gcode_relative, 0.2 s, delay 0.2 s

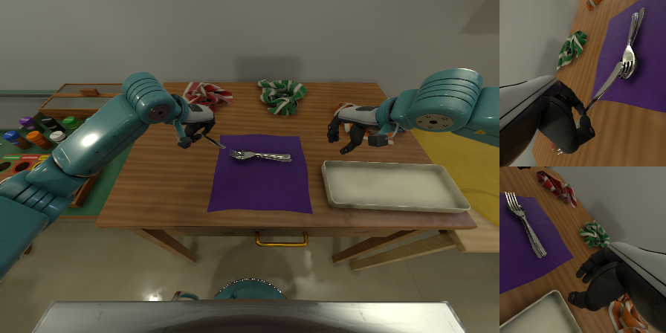R 493 -234 927, 0 0 -100, 94 34 0, 28, tips 15 25 124, 21 68 125, 4 68 125. L 556 145 892, 12 19 -97, -79 61 2, 0, tips 18 -36 106, 19 -53 108, 6 -45 63. Base. Head 0 55. Camera 165 0 1291, 57 0 -82, 0 -100 0

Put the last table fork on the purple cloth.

T1 G91 G1 X0.0 Y0.0 Z0.0 A0.0 B0.0 C0.0 S27.4
T2 G91 G1 X-4.3 Y-19.1 Z-1.0 A1.6 B-0.9 C5.6 S0.0
